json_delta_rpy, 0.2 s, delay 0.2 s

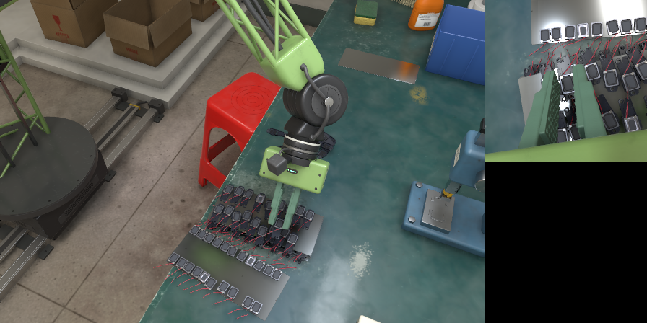R 1054 -206 46, 3 -63 -78, -100 -4 0, 16. Base. Camera 1158 -598 695, -27 59 -76, 91 41 0

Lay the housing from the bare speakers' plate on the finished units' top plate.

{"arm": {"position": {"x": 15.8, "y": 3.8, "z": -2.0}, "grip": 0.09}}
